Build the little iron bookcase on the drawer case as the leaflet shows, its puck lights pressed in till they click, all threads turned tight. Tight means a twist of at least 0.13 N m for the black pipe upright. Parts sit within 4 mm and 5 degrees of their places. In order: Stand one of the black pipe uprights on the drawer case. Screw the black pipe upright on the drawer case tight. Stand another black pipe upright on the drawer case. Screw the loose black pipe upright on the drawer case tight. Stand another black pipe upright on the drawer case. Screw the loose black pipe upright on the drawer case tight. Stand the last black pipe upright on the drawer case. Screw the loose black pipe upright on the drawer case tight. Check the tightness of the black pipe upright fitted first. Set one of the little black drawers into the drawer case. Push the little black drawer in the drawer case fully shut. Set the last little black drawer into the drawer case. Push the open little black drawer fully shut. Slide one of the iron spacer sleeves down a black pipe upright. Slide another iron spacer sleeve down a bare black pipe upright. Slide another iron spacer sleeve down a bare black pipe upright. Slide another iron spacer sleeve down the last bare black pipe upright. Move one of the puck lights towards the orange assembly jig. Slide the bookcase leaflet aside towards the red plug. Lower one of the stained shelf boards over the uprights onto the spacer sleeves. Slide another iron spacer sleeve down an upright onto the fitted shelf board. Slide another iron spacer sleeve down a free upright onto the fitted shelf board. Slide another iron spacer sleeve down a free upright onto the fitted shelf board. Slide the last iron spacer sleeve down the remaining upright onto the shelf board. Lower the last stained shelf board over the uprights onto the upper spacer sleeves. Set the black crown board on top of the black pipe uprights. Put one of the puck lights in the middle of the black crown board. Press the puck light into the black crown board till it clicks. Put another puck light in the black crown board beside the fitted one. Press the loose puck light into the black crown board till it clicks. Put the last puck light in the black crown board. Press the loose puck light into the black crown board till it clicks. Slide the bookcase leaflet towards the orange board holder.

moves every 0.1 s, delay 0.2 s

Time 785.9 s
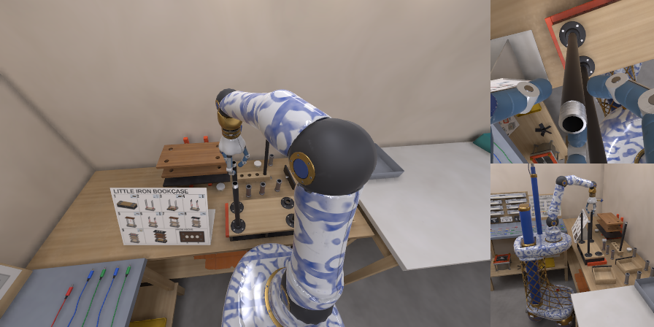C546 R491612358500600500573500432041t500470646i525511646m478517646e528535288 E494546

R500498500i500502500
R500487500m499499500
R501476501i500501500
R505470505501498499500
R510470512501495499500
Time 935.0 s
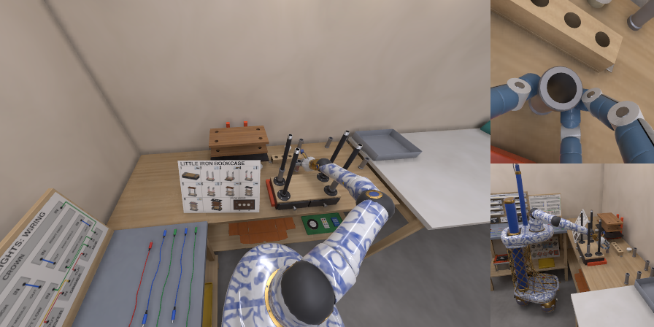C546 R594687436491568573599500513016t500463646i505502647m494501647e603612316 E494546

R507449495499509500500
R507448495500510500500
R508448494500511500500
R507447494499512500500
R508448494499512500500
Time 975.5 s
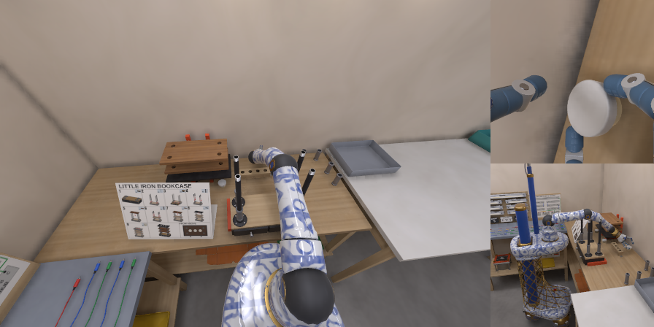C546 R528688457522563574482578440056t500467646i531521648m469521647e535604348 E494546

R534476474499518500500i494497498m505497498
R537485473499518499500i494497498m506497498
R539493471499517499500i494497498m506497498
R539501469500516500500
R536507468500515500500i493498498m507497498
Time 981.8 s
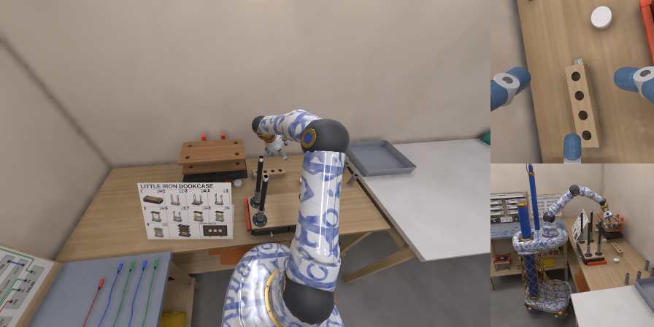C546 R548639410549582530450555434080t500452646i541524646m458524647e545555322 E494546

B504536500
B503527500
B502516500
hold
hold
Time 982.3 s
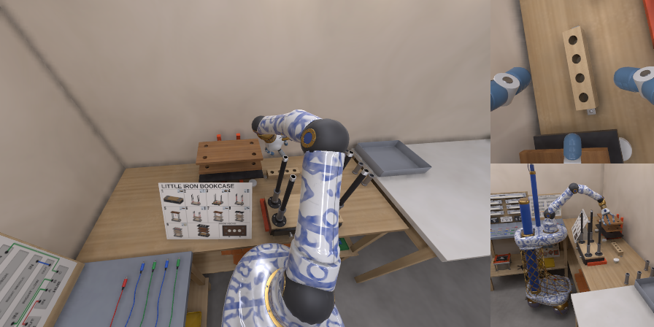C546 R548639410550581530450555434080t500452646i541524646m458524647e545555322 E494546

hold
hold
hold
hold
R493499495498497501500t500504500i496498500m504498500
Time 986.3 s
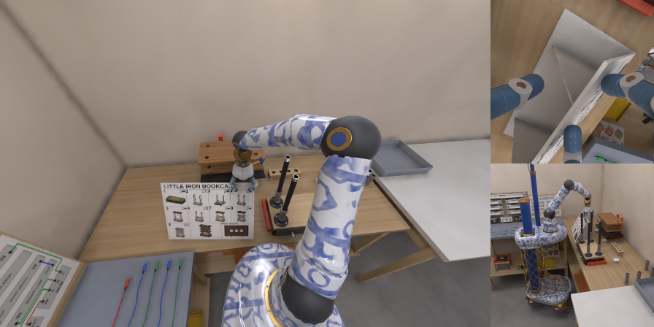C546 R499649363499600500500500400056t500464647i531519647m469518646e551547312 E494546

Rt500524495
Rt500525492
Rt500526489
Rt500522490
Rt500521489
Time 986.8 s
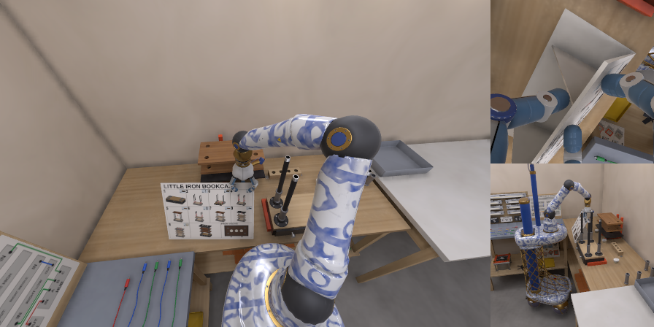C546 R499649363499600500500500400037t500493641i531519647m469518646e551547312 E494546

Rt500520488
Rt500521487i500495500
Rt500521485i500493499m500493500
Rt500519485i500491499
Rt500517485m500490500
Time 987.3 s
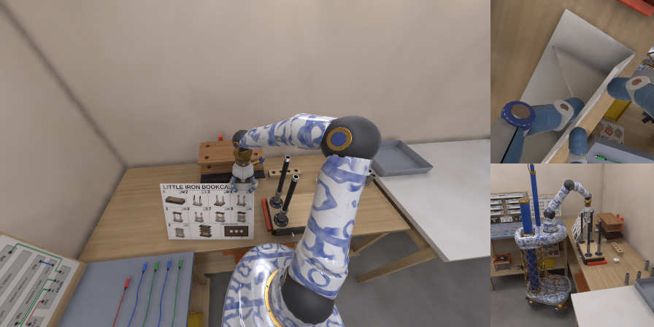C546 R499648363499600500500500400040t500504641i531525647m469525646e551548312 E494546

R499502498
R493500498
R484498497
R471496496501500499500
R461495496
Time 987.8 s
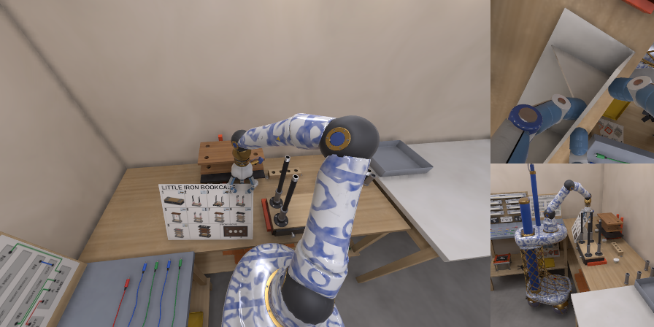C546 R497648362499600499500499400041t500506641i531526646m470526646e550548313 E494546

R455496496501501500500
R454498495
R453500494
R453500495
R453500495502501500500
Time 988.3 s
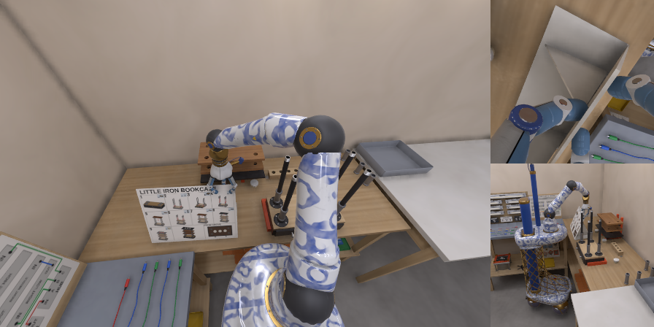C546 R475646360499600499500499400042t500507640i532524646m470527646e539551318 E494546

R453500495m499487500
R453500495
R454500495501501500500
R454500495501502500500
R454500494
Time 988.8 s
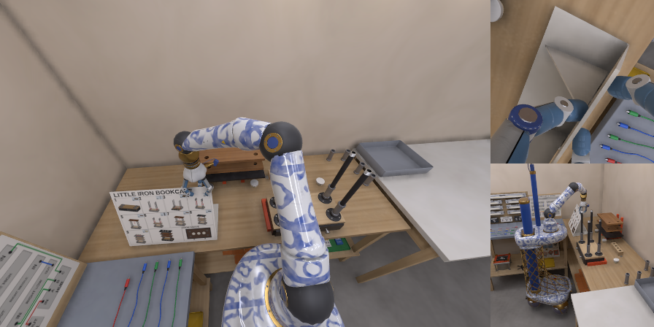C546 R449646357499600499499499400043t500507640i532524646m470528646e522558324 E494546

R454501494
R455501495502501500500
R458503496
R465506496
R475506498
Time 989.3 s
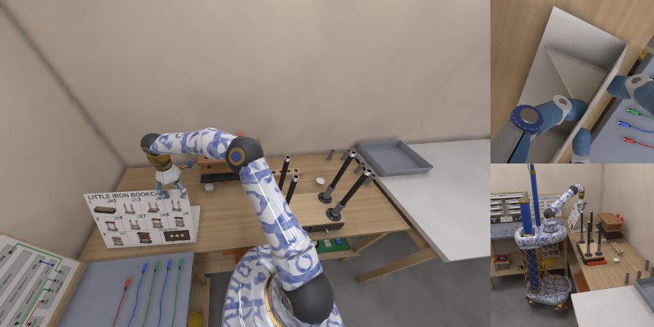C546 R424646354499600499498499400042t500507640i532523646m470528646e501569325 E494546

R484504499
R492502499
hold
hold
hold
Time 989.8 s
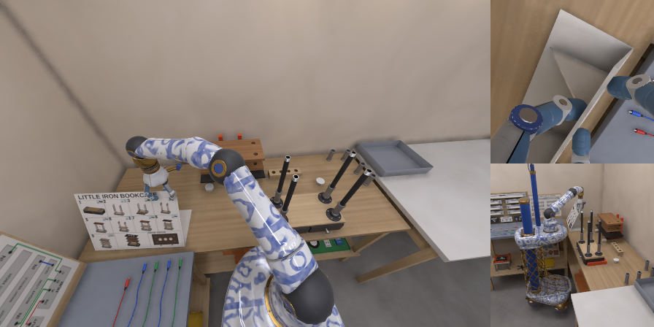C546 R414648353499600499498499400042t500506640i532524646m470528646e490577323 E494546

R500500500501501500500t500508493i499496500m501496500
R501498500t500501500i500500501m501500500
R501499500501500501500t500499500i501501500m499500500
R501499500t500499500i502501500m498501500
R501499500500500500500t500498499i503501500m497501500
R500498501t500497499i503501500m496501500
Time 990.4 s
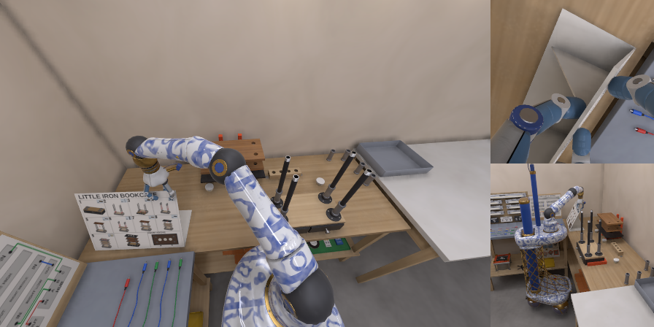C546 R414648353498600499497499400042t500505641i533525646m470528646e490577323 E494546

R500494503t500484502i509502500m490500500
R501487505501500499500t500471504i513503500m485501501
R501479509t500471505i511502500m488499501
R501473511501498500500t500477503i505500500m494498500
R503474508504493500500t500487501i500498500m500497500
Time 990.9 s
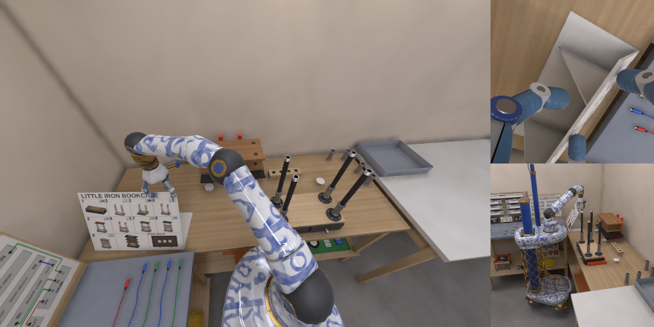C546 R414643355499600500497500400064t500482644i543528647m458529647e490576323 E494546

R505477504506488500500t500493500i498498500m502497500
R506482500508485500500i497498500m503497500
R506487497508483499500i496498500m504497500
R507490495508483498500i496497500m504498500
R507491496508484498500i495497500m504498500
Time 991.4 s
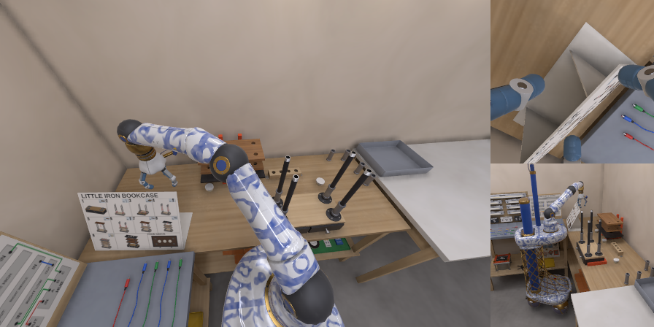C546 R416631358498600509517510402075t500465647i544526647m457525647e492571321 E494546

R506490496508484498500i496497500m504498500
R506490496508483498500i496498500m504497500
R507490496509483497500i496498500m504497500
R507490496509484497500i496498500m505497500
R507490497508485496500i495497500m505498500
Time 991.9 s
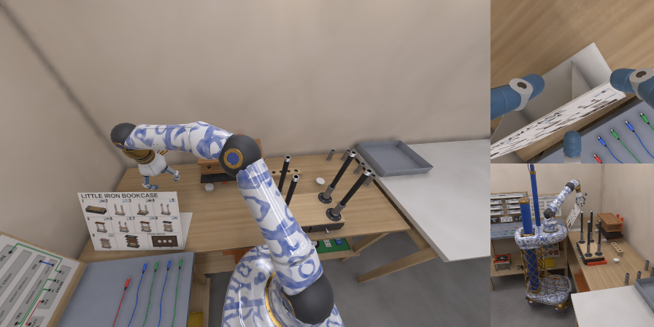C546 R420626356497597524547523415066t500464647i538522647m462522647e499562317 E494546

R507491498508484495500i495497500m505498500
R508492499508484495500
R509492499509485494500
R509492500509485494500
R509492501508485494500
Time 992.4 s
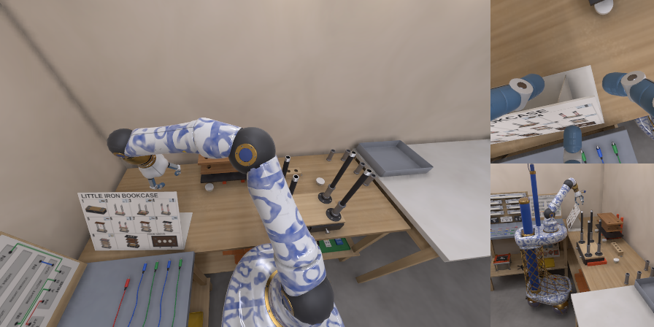C546 R424621355495592539572530437057t500464647i532519647m468519647e505554313 E494546

R510493502508485493500
R510493503509486492500
R511494504509486492500
R511494504509486492500
R512494505509486491500
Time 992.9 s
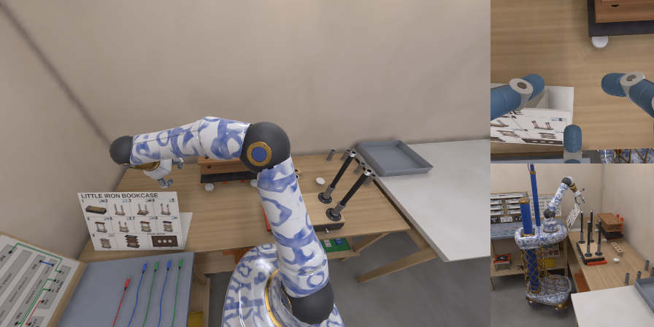C546 R429617357494585553590527465056t500464647i532518647m469518647e510548308 E494546

R512495506509486491500
R513495507509487491500
R514495508509488490500
R514496508509488490500
R514496509509488489500
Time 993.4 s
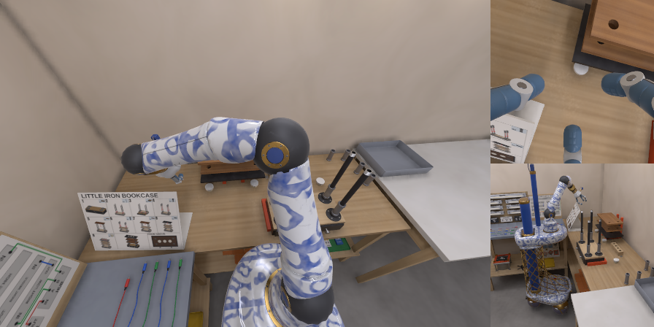C546 R436614360493576565599515494056t500464647i532518647m469518647e516543303 E494546

R514497509509488489500
R515498510509489489500
R515499510509489488500
R515499511509489488500
R515501511510490487500
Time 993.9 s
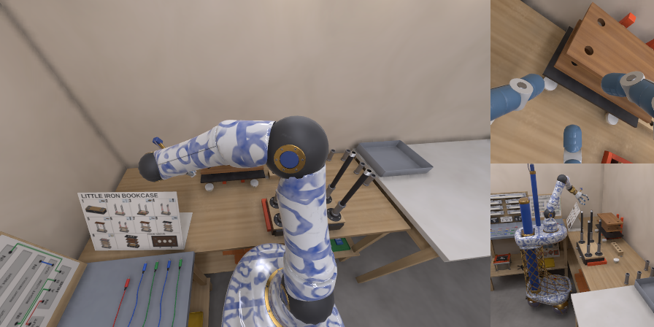C546 R443612366492565575598493517056t500464647i532518647m469518647e520540298 E494546

R515503510510490487500
R516505511509491487500
R516506511509491487500
R515508511509492487500
R515509512510492487500
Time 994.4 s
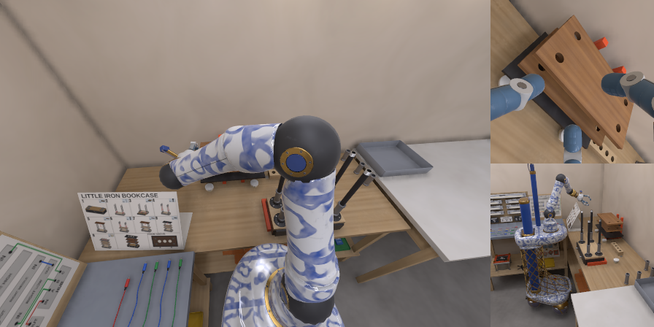C546 R452613372491553584588465531056t500464647i532518647m469518647e523538296 E494546

R516511512510492486500e502505511
R515512511509493487500
R510508507505496492500
R503502502502499497500
hold
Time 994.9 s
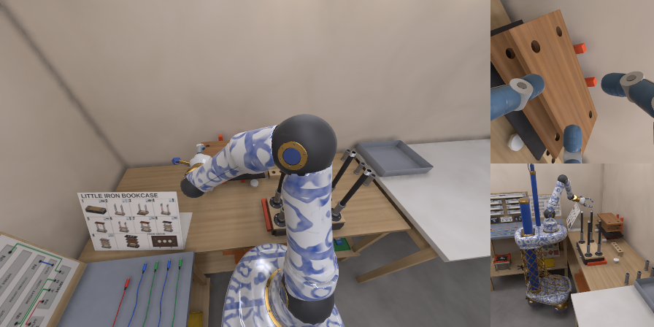C546 R460619378490541591572440535056t500464647i532518647m469518647e523540299 E494546

R500500500
R502501501501500499500
R507507506504497494500
R513513511507495488500
R517517513509494486500
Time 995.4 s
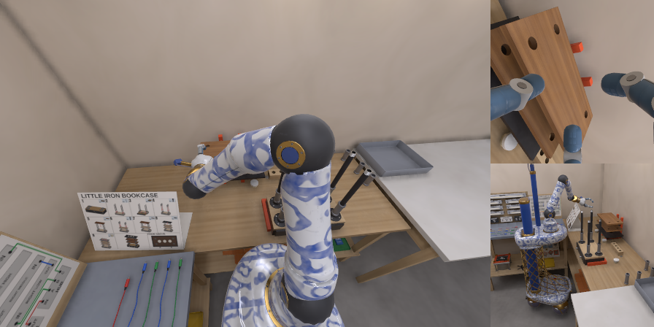C546 R461619379491539592570437534056t500464647i532518647m469518647e523540300 E494546

R517519513510494485500
R517521513510495485500
R517523514510496485500
R517525514510496484500
R517525514510497484500
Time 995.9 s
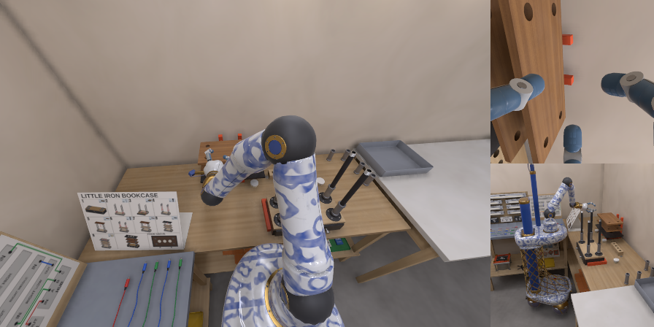C546 R470629386490525596546415527056t500464647i532518647m469518647e521546310 E494546

R518526514510497485500
R518526514510498485500
R518526514510498484500
R516526513509499485500
R514520511508499488500
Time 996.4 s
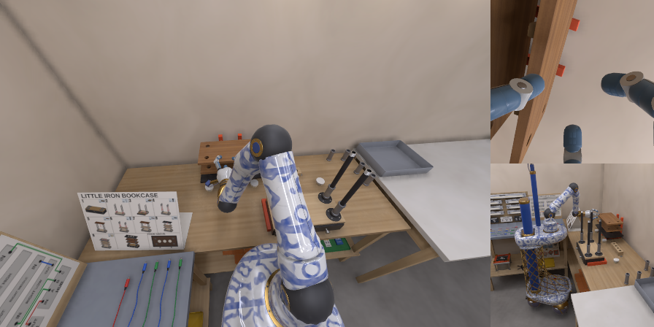C546 R479643394490510599517402512056t500464647i532518647m469518647e516560324 E494546

R510514508506500491500
R505507504
hold
R500499500500500500500
hold
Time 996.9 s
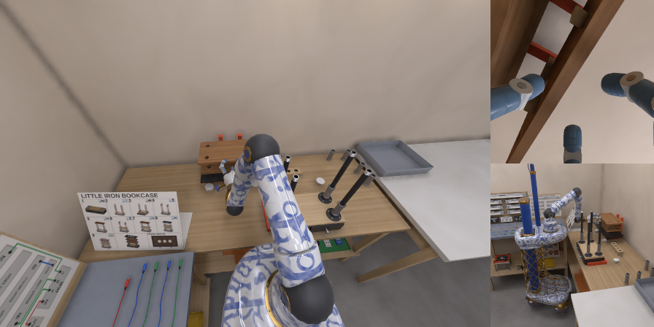C546 R484651399490501600500400501056t500464647i532518647m469518647e513572332 E494546

hold
hold
R500501505t500505500i496497500m505497500
R499501511
R498502519i495497500m504497500e505504504
R497502525499500500500t500504499i495498499m504497499e506505505
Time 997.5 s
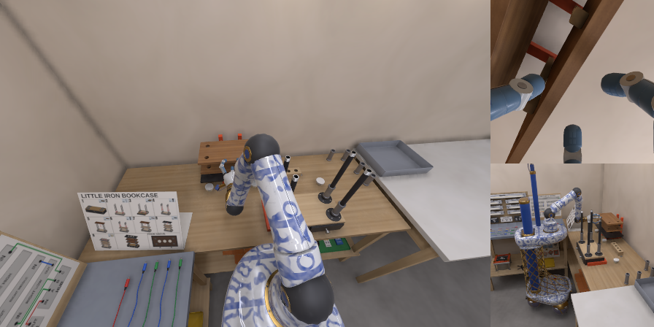C546 R484651400490501600500400501054t500465647i531518647m470518647e513572333 E494546

R496502530t500509497i489494496m511493496
R496502533t500501500i499500500m500499500
R497502535t500497501i502501501m497502501
R497500535
R497500528
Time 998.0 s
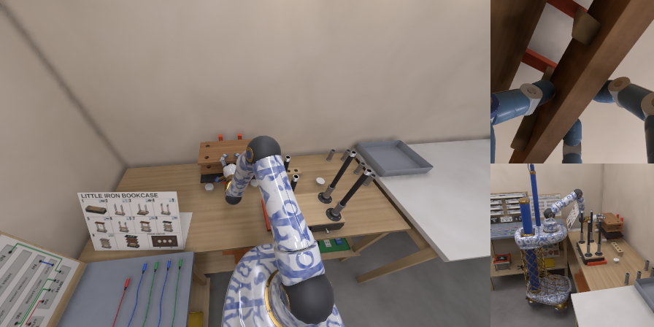C546 R482652414491502600500400502033t500475645i521512645m479512645e514576335 E494546

R498500520
R499500513
R499500508
hold
hold
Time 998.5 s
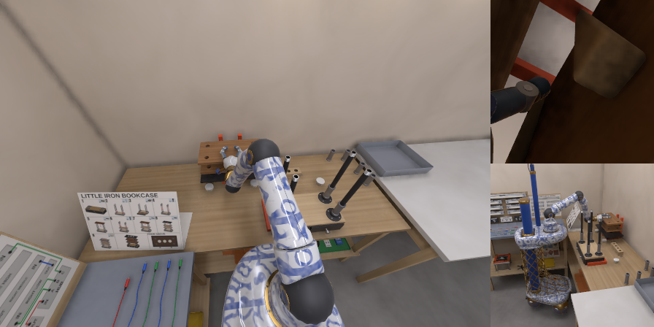C546 R481652428490502600500400502044t500470647i525515646m474515647e515580337 E494546

hold
hold
hold
R500499501
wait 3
Rt500505500i496498500m504497500
hold
Rt500505500i496498500m505497500
Rt500505500i496498500m505498500
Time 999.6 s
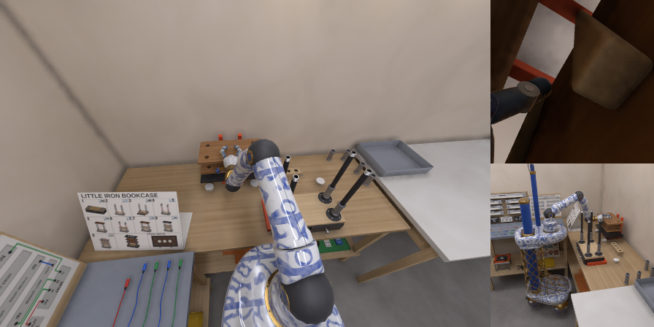C546 R481652428490502599500400502040t500472647i524514646m476514647e515580338 E494546

Rt500505500i496498500m505498500
Rt500505500i496498500m505497500
Rt500505500i496497500m505497500
Rt500499500i496497500m505497500
Rt500499500i496497500m505497500
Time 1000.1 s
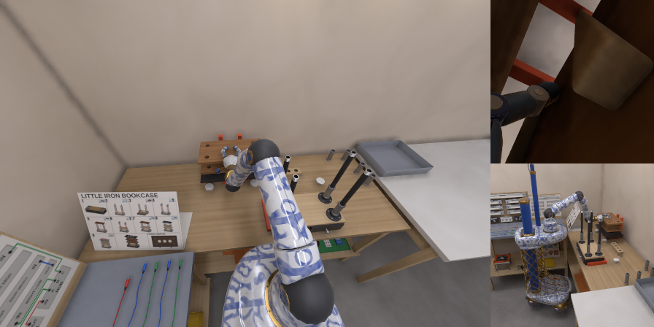C546 R481652428490502599500400502026t500479647i518511646m483510647e515580338 E494546

Ri496498500m505497500
Ri496498500m505497500
Ri496498500m505496499
Ri496497500m506496499
Ri500499500m506496499
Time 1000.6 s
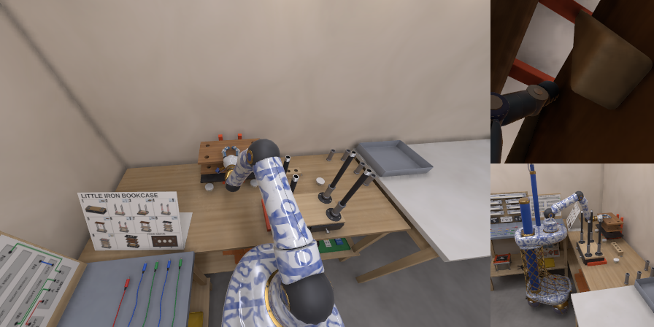C546 R481652429490502599500400502018t500478647i513508647m489507648e515580338 E494546

Rm506496499
Rt500508497i491494495m508493495
Rt500521490i475485483m522485482
Rt500531481i465479468m532478466
Rt500534478i466478466m534477462
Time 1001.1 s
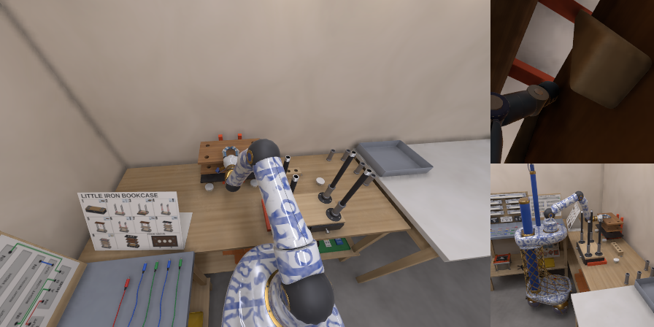C546 R481652429490502600500400502010t500479647i509506646m495506647e515580338 E494546

Ri466479465m534477462
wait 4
R500498499
R500496498
R502488496501500500500
R506476495501501500500
R509467495501502500500
R510461496
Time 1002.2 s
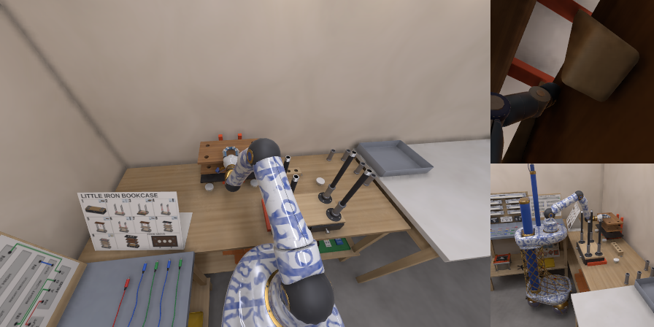C546 R481650428490502599500400502006t500481646i505505645m496505646e515578336 E494546

R513457499500501500500
R518454504
R523454508
R526455512
R528456513
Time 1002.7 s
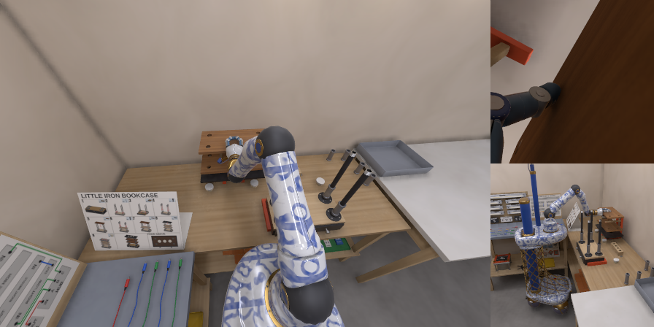C546 R488630427492502600500400502006t500481646i505505645m496505646e521562327 E494546

R529457513
R530459513
R533460514
R536462514501500500500
R538465514
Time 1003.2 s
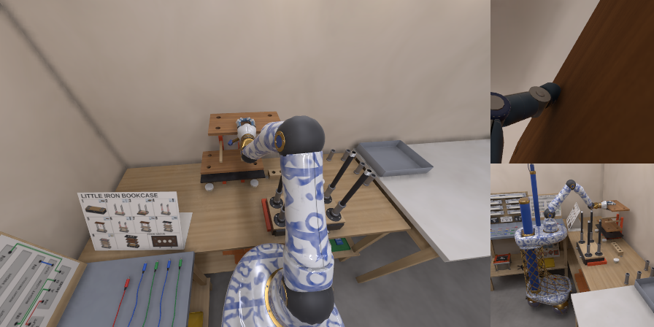C546 R503607434492502600500400502006t500481646i505505645m496505646e530550316 E494546

R540467514
R541470514500499500500
R537475511
R528483508e516500498
R517489505
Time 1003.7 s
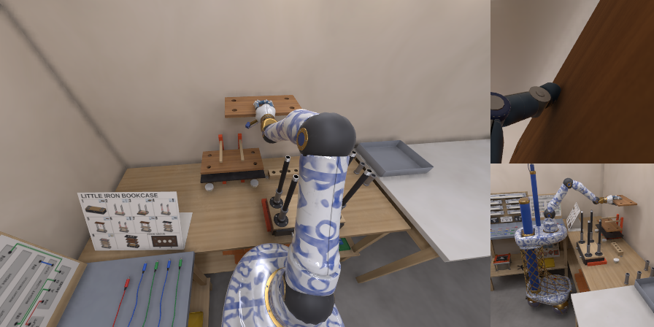C546 R524588442491501600500400501006t500481646i505505645m496505646e539545311 E494546

hold
hold
hold
hold
hold
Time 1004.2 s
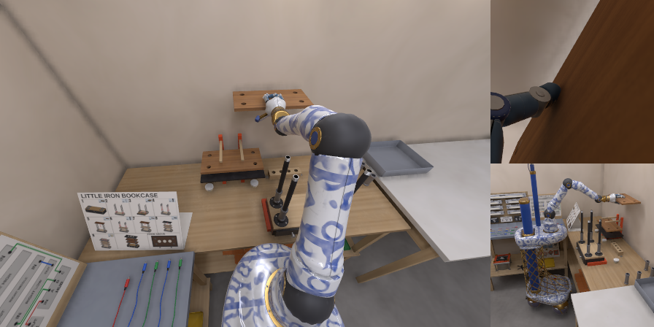C546 R532584444491501600500400501006t500481646i505505645m496505646e544545310 E494546

hold
R500498499
hold
hold
R500499499
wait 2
B495500500
B486500500
B475500501
B466499501
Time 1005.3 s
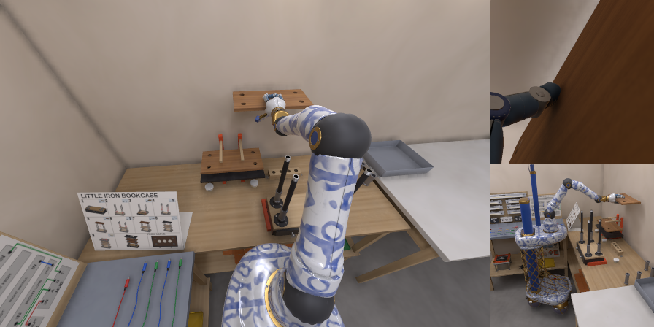C546 R532584444491501600500400501006t500481646i505505645m496505646e544545309 E494546

B458499501
B450499501
B443498501
B439498501
B435498501
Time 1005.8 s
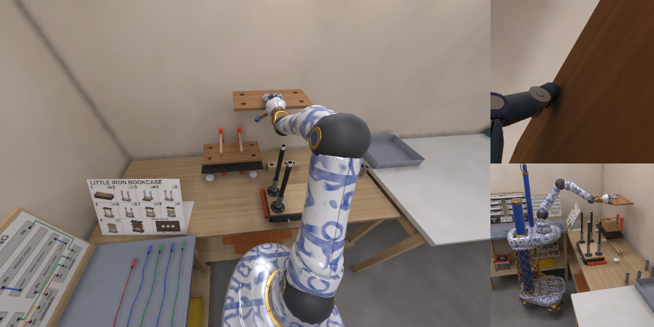C546 R532584444491501600500400501006t500481646i505505645m496505646e544545309 E494546

B433498501
B432498501
B433498501
B436498501
B441499501
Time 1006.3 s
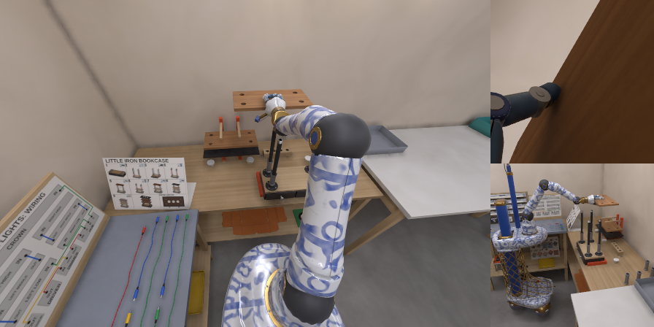C546 R532584444491501600500400501006t500481646i505505645m496505646e544545310 E494546

B448499501
B455498501
B463499501
B472499500
B482499500
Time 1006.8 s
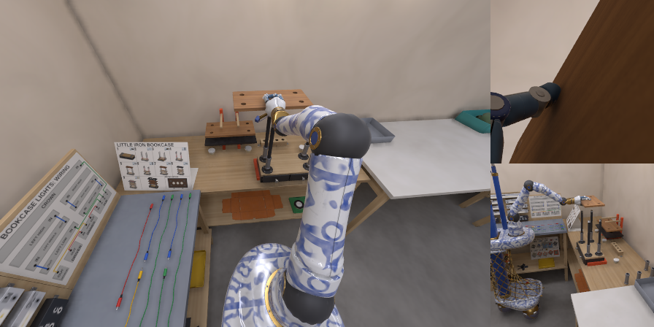C546 R532583444491501600500400501006t500481646i505505645m496505646e544545310 E494546

B492500500
hold
hold
hold
hold
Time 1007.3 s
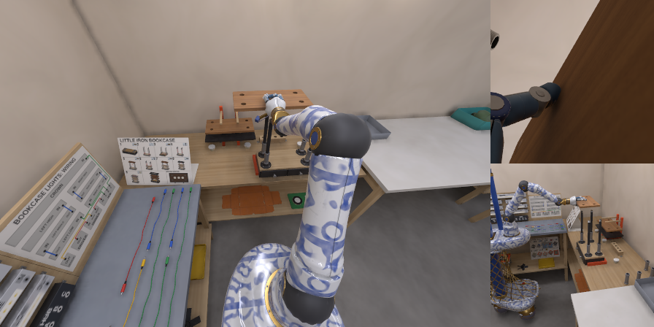C546 R532584444491501600500400501006t500481646i505505645m496505646e544545310 E494546

hold
R509500503
R519502506500501500500
R526505507
R530506507501500500500
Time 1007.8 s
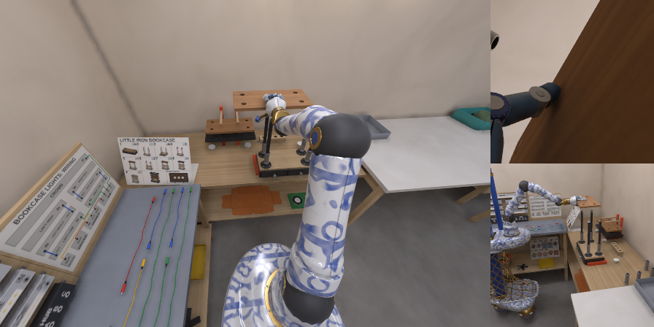C546 R534584445491501600500400501006t500481646i505505645m496505646e545545310 E494546

R532507508
R533507508
R532507508
R532507508
R532508508
